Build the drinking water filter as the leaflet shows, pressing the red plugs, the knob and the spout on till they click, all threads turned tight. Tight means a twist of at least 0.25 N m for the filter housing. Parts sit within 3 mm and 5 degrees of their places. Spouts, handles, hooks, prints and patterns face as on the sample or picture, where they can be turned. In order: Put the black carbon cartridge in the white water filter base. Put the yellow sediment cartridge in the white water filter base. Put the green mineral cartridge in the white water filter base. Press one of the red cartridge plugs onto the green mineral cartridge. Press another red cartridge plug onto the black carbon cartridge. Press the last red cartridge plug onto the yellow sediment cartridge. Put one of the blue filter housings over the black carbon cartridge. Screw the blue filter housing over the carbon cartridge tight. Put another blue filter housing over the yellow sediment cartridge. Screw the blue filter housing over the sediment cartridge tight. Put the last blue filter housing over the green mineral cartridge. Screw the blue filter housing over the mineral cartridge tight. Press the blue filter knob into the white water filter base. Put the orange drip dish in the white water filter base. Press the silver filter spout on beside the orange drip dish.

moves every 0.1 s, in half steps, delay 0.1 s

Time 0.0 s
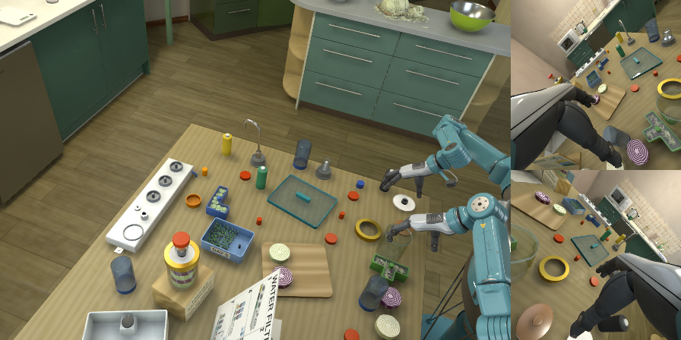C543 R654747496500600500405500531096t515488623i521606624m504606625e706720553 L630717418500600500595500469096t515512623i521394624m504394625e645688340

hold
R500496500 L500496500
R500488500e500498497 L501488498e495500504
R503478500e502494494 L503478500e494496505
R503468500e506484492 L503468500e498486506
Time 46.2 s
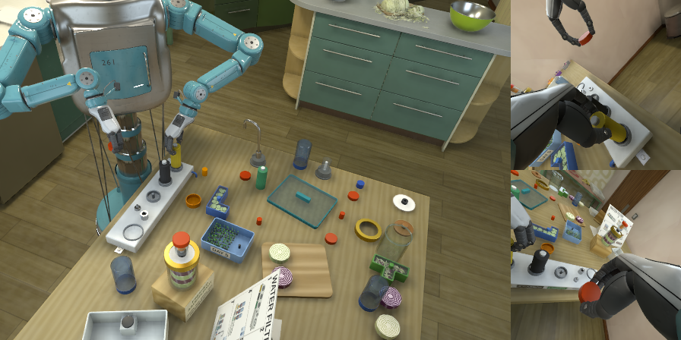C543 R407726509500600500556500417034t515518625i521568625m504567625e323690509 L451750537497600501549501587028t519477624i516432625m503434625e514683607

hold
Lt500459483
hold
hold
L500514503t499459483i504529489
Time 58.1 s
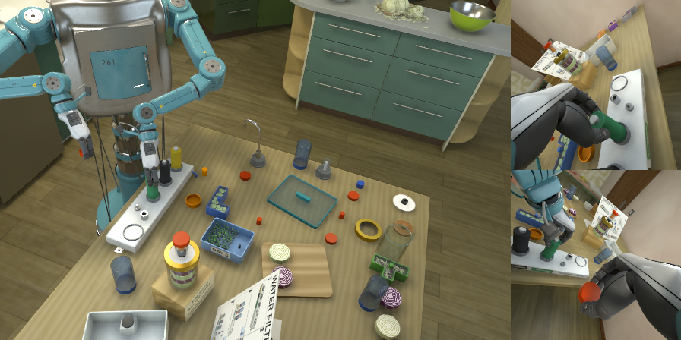C543 R386726499500600500556500417034t515518625i521568625m504567625e299684516 L436751497500600499465501594029t515476624i521431625m505432625e481689569

L500524503
L500526503
L500526503500500500500
L499528504
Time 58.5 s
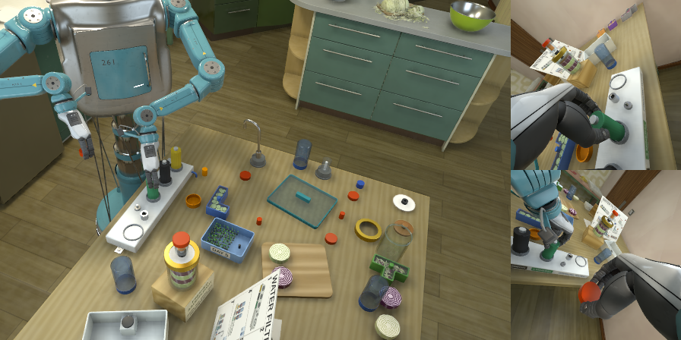C543 R386726500500600500556500417034t515518625i521568625m504567625e299684516 L436754497500600498465502594029t515476624i521432625m505432625e481691569

L500530503
hold
hold
L501516506t504468489i500520493m500511496
L501504506t501489498i500507499m500504499e503494500
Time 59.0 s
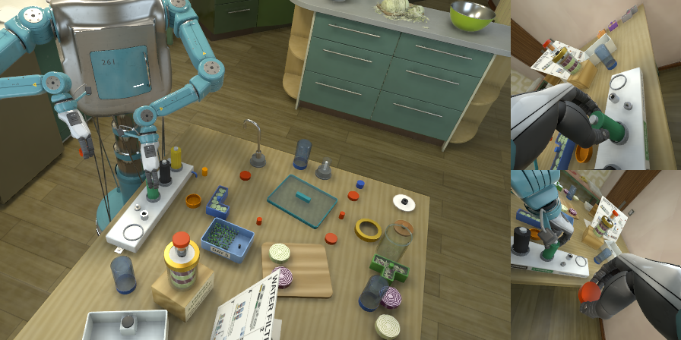C543 R386726500500600500556500417034t515518625i521568625m504567625e299684516 L436754497500600498465502594029t514476624i520432625m504432625e481691569

L500502503t500501500i499500500m501500500e502490497
Lt500501500i499499500m500499500e501498498
Lt500501500i499499500m500498500
Lt500502500i500498500m500498500
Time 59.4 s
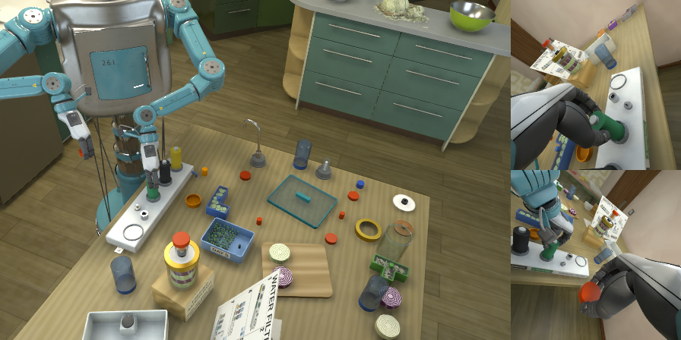C543 R386726499500600500556500417034t515518625i521568625m504567625e299684516 L436754497500600499465501594034t514479624i520429625m504429625e481690569

Lt500506500i500495500m500495500
L500498503t500510500i500488500m500488500
L500474500t501513500i500484500m500485500
R504500501 L503448500t501515500i500483500m500484500
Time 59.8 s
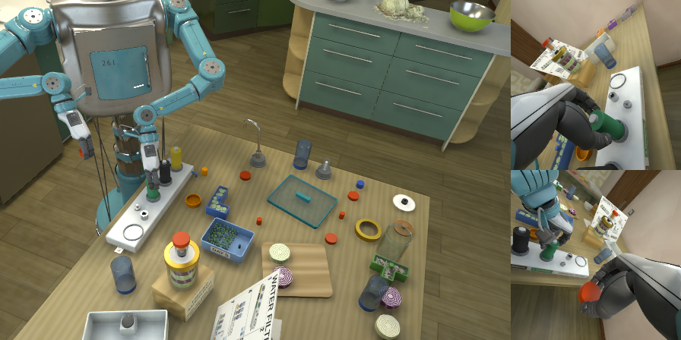C543 R386726499500600500556500417034t515518625i521568625m504567625e299684516 L436754498500600499465501594050t514486624i520420626m504421625e481690569

R527502498 L522436507t500516500i501484500m500484500
R552504498500502500500 L545438517t500512500
R578504497 L572460525e561468535
R592504496500504500500 L587484532e566478549
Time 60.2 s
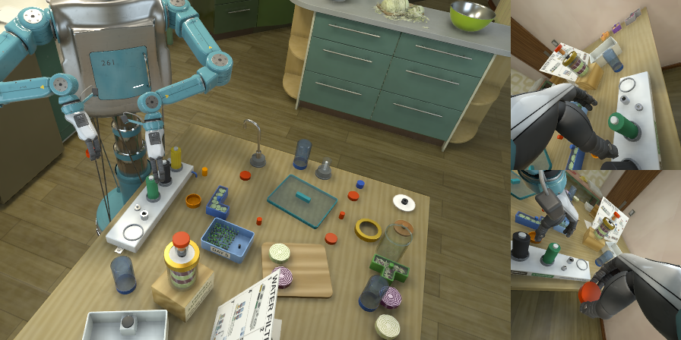C543 R396727499500600500556500417034t515518625i521568625m504567625e310687512 L444740501500600499465501594087t515504624i521401626m504402626e491683573

R596504496 L591500540e566486559
R596504496498502499500 L586508549
R596506496498504499500 L576510562
R594510497 L565510573503500500500
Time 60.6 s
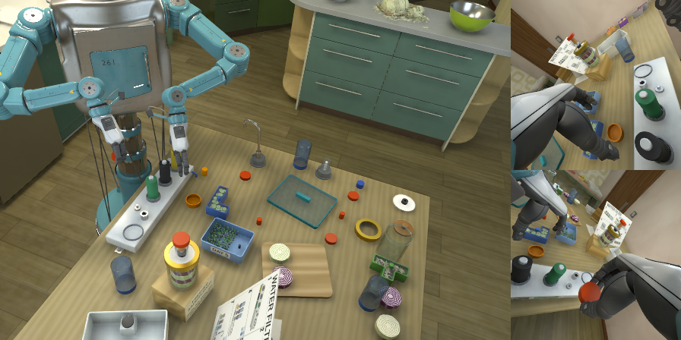C543 R417728498500600500553500415034t515518625i521568625m504567625e331690508 L462741511500600499465501594088t515505624i521401626m504402625e505681587

R591514497500504500500e589502503 L548508585
R584518497 L534508593
R564526496498502499500 L522510598
R542532498 L515512595e528494575
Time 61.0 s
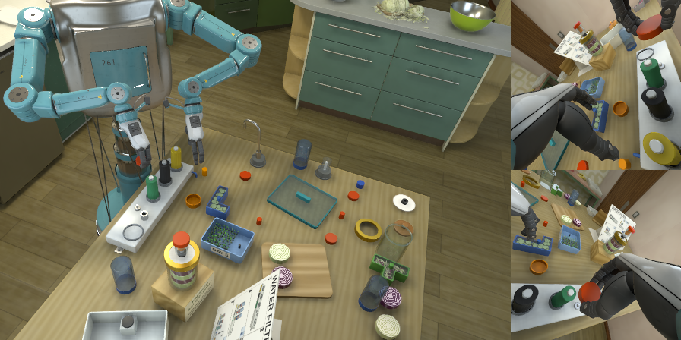C543 R434732497499600500551501414034t515518625i521568625m504567625e349691510 L471743530500600499465501594088t515505624i521401626m504402625e514681605

R520522500 L510516579
R506508499 L507518559
L503514532
hold
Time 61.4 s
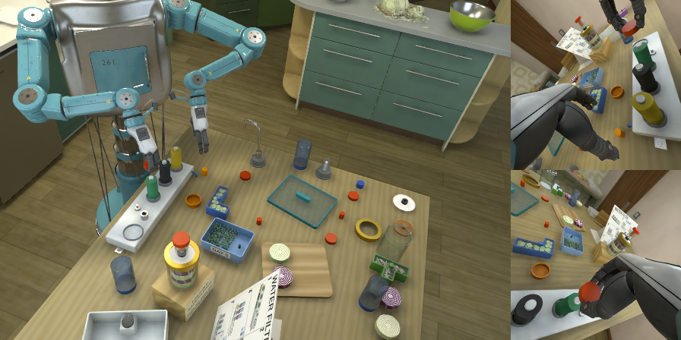C543 R437735497500600500551500414034t515518625i521568625m504567625e351692511 L472746544500600500465500594088t515505624i521401626m504402625e516681616

hold
L501500498
hold
hold
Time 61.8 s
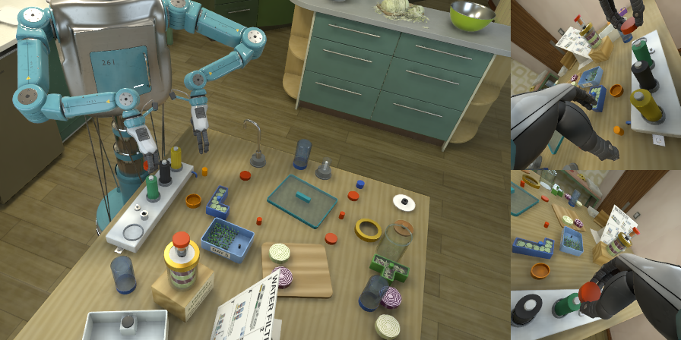C543 R437735497500600500551500414034t515518625i521568625m504567625e351692511 L472746544500600500465500594088t515505624i521401626m504402625e516681615

hold
hold
R500516500501502498500
R500530500503502500500
R498538499503500500500
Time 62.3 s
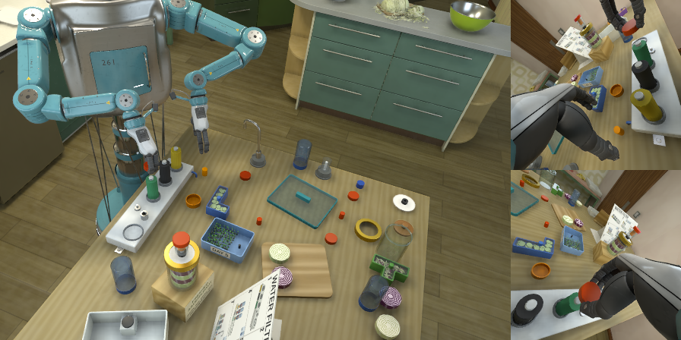C543 R437738497500600501550501414034t515518625i521568625m504567625e351694512 L472746544500600500465500594088t515505624i521401626m504402625e516681616

R498536499503498500500
R498534499503500500500
R500530500
R500528500
